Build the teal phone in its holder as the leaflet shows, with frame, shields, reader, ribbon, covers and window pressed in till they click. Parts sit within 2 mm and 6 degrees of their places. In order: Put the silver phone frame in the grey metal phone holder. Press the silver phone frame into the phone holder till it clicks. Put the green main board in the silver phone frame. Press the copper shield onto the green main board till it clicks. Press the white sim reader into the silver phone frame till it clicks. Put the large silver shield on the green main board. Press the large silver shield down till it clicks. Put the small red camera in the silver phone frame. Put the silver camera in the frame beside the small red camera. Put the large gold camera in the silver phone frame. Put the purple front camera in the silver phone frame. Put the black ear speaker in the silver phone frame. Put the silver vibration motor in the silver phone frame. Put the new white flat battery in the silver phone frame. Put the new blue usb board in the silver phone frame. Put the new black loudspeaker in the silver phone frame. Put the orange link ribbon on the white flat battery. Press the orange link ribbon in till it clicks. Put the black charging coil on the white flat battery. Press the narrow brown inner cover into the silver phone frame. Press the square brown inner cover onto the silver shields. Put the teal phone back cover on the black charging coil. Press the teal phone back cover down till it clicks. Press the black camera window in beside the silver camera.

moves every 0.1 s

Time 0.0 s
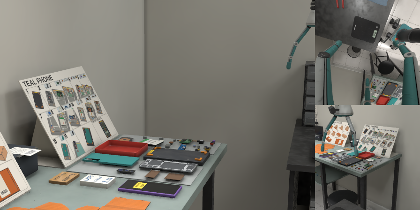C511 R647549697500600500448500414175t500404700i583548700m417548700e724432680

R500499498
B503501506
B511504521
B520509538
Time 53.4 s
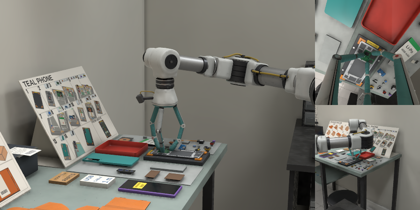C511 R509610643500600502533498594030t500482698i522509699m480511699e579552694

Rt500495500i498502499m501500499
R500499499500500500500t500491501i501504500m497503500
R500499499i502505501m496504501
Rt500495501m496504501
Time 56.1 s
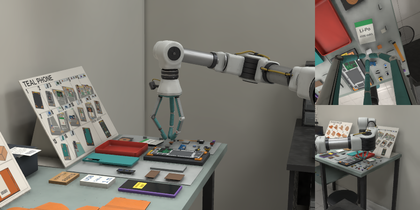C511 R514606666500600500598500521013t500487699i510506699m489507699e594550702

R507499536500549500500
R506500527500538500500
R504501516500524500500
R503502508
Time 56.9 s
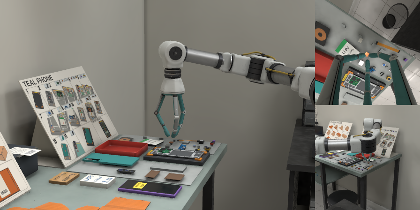C511 R517607678500600500595500470015t500486700i511506700m488507699e600551705

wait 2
R501500498500501500500
R501501498
R501504499500502500500
R500506499
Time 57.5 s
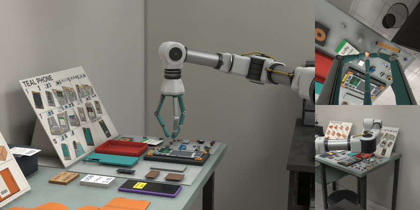C511 R517608677500600500595500469015t500486700i511506700m488507699e600552705

R500509499
R500510499
R501509499
R501506499
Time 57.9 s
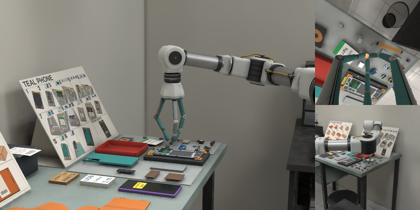C511 R516611678500600500595500468015t500486700i511506700m488507699e600553705

R501503499
hold
hold
Rt500504499i497499500m502499500
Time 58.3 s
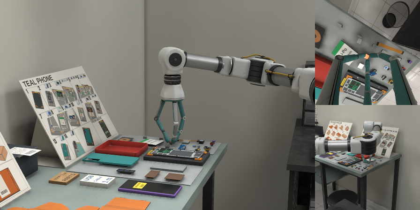C511 R516612678500600500595500468015t500486700i511506700m488507699e600553705

Rt500506499i495497500m504497500
Rt500506500
Rt500501500i498499499m502499499
Rt500505498i492495497m508496497
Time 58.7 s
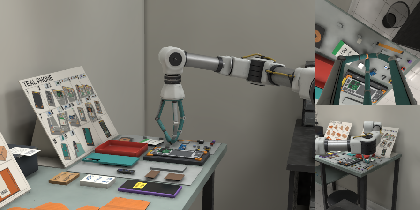C511 R516612678500600500595500468007t500491700i508505700m491505700e600553705

Rt500509497i488493495m512493496
hold
hold
hold
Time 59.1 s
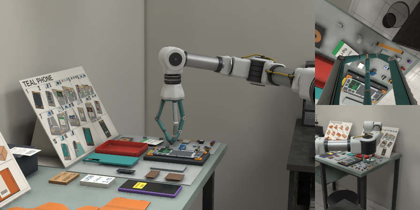C511 R516612678500600500595500468006t500491699i508504699m491505700e600553705

R501497499
R501493498
R500487497
R499482492t500506498i491495497m508495497
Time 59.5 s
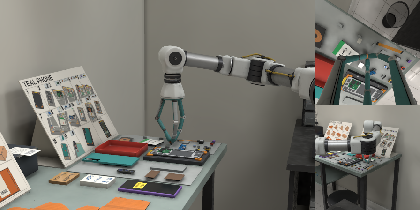C511 R516611678500600500595500468006t500492699i508504700m491505700e600553705

R497483481
R493487467
R490492451e474495486
R487495441
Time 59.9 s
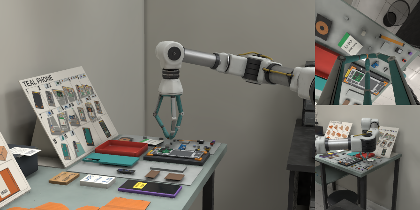C511 R515607671500600500595500468006t500492699i508504700m491505700e594551703

R486497436
R486498436
R488499444
R491500455
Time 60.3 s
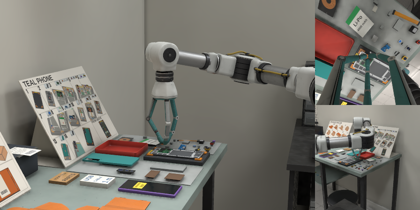C511 R508606650500600500595500468006t500492699i508504700m491505700e582550696

R495501471
R498502484
R500502494
R501502497
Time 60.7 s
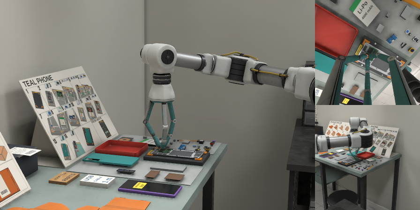C511 R507607643500600500595500468006t500492699i508504700m491505700e578550693

hold
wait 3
R500499499
R500500499
R500502499
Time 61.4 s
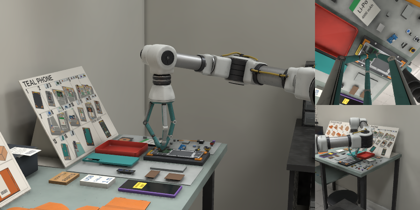C511 R506607642500600500595500468006t500492699i508504700m491505700e578551693

R501503499
R501503499
R501503499
hold
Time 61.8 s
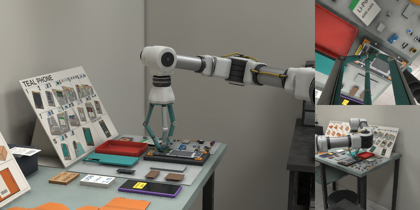C511 R506609642500600500595500468006t500492699i508504700m491505700e578551693

R501502499
R501503499
R501505499
R500508499i490495496m509495496
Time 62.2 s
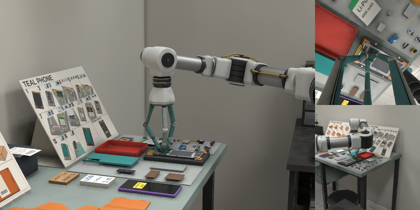C511 R507609642500600500595500468006t500491699i508504700m491505700e578552693

R500510499t500508497i489494495m510494495
R500511499i488493495m511493495
R500510499
hold
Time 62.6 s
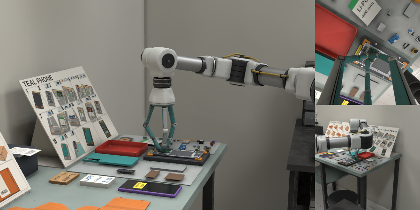C511 R507610642499600500595500468006t500492699i508505699m491506699e578552693

hold
R500506499
R501503499
R501501499
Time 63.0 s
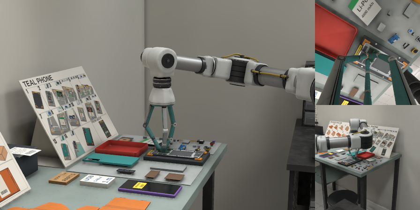C511 R507610642500600500595500468006t500492699i508505699m491505699e578552693

R501499499i488493496m511493496
Rt500505498i492495497m508495497
Rt500500499i498499499m502499499
Rt500496500i503502500m498501500
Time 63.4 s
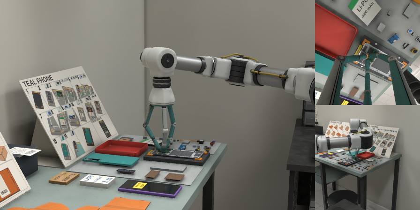C511 R507610642500600500595500468006t500491698i508505699m491505699e578552693

Rt500495501
Ri504502501m497501501
Rt500499501m497501501
R501496498
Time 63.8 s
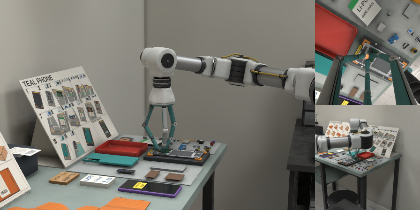C511 R507610642500600500595500468013t500487700i510506699m489506700e578552693

R501493499m498501501
R500490503i502501500
R500489509i500501500m501500500
R500491522i499500500
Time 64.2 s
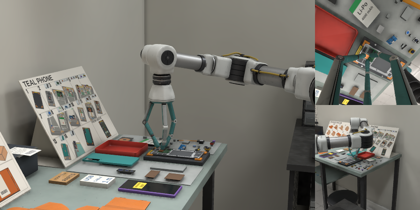C511 R507607644500600500595500468014t500487700i512507700m488507700e579551693

R500494535i499500500
R501496548500499500500
R501497558
R501498564e527498518
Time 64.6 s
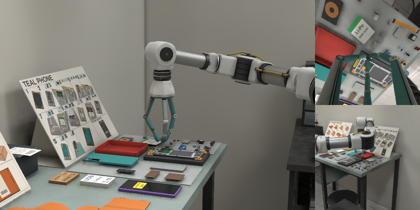C511 R507606660500600500595500469013t500487700i511507700m489507700e585551697

R500498567501499500500
R500498565501498501500
R500497559
R501499549
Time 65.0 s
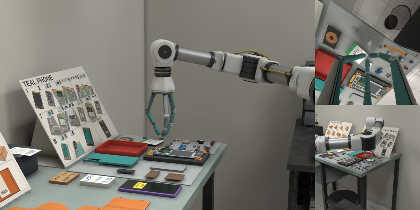C511 R508606679500600500596500470013t500487700i511507700m489507700e593550702

R501500537
R500501523
R500502511
hold
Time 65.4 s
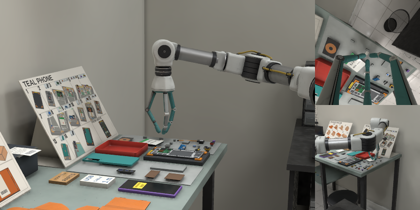C511 R508607689500600500596500471013t500487700i511507700m489507700e595550703

R501501500
hold
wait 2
R501500499
R501502499500501500500
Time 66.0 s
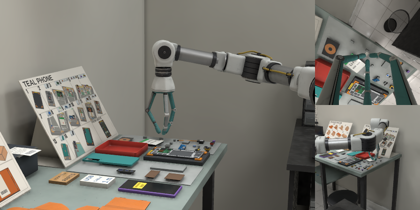C511 R508607689499600500596501471013t500487700i511507700m489507700e596550703

R501506499500502499500
R501509498
R500512498
R501514498500501500500
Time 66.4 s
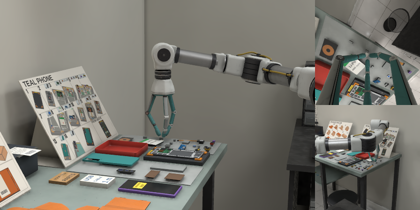C511 R508610689500600500595500469013t500487700i511507700m489507700e595551703

R501512499
R501510499
hold
hold
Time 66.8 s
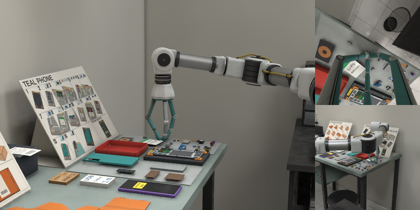C511 R508614689500600500595500468013t500487700i511507700m489507700e596553703

hold
Rt500504500i497498500m503498500
Rt500506500i495497500m505497500
Rt500506500
Rt500506499i495497499m506497499
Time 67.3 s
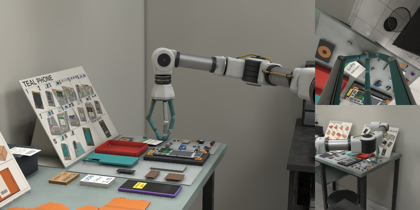C511 R508614689500600500595500468006t500492700i508505700m491505700e596553703

Rt500506499i495496499m506497499
Rt500503499i497498499m503498499
Rt500507497i492495496m508495496
Rt500510496i488492495m512493495
Rm512493495
Ri488492495
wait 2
R501496499
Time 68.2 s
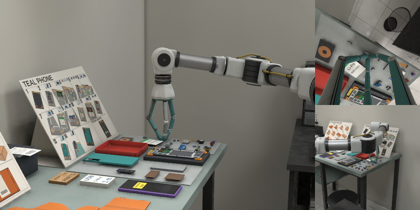C511 R508614689500600500595500468004t500493700i508505700m492505700e596553703

R501491499
R501483499500499500500
R501478498500497500500
R501479495500492500500
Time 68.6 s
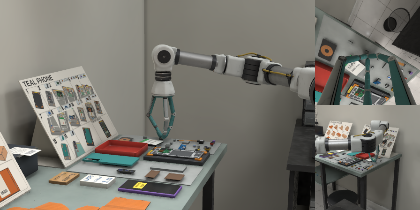C511 R508610689500600500595500469004t500493700i508505700m492505700e595552703

R501484492500486500500
R502490487500477500500
R502494484500469500500
R503496480500460500500
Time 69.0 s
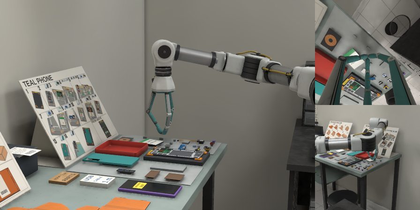C511 R509606686500600500600500491004t500493700i508505700m492505700e595550703

R504497477500453500500
R505498473500446500500e497499498
R505499471500441500500
R505499470500437500500
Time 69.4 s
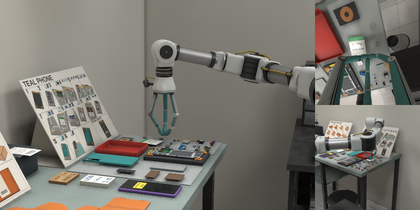C511 R509606678500600500589500546004t500493700i508505700m492505700e594550702

R505499468500434500500
R505499468500432500500
R505498467499431500500
R505498467499430500500
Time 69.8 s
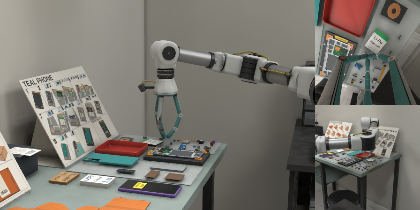C511 R510606668500600500533500594004t500493700i508505700m492505700e591550701

R505498467499431500500e491500495
R505499468500433500500
R505499469500436500500
R505498471500440500500
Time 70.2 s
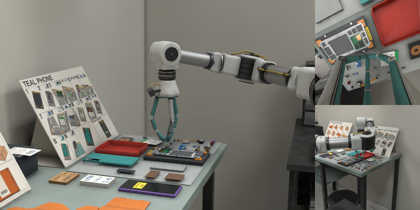C511 R511606658500600500459500591004t500493700i508505700m492505700e588550699

R505498473500445500500
R504499477500451500500
R503499480500458500500
R503500483500466500500
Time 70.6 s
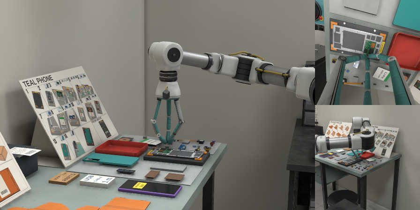C511 R512606650500600500416500554004t500493700i508505700m492505700e585551698

R502500487500474500500
R502502492500484500500
R501502495500491500500
R501503497
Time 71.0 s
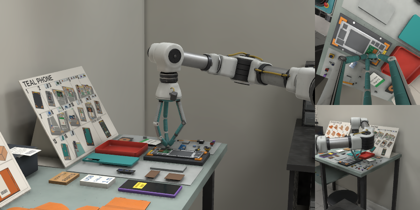C511 R512607647500600500406500533004t500493700i508505700m492505700e584551697

R501502498
hold
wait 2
R501499499
R501500499
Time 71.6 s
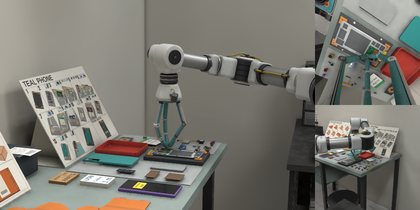C511 R512607647500600500405500532004t500493700i508505700m492505700e584552697

R501502499
R501503499
R501503499
R500502499
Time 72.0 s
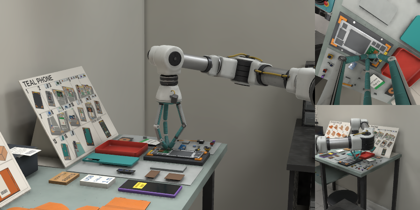C511 R512609647500600500405500532004t500493700i508505700m492505700e584552697

R500502499
R500502499
R501503499
R501505499
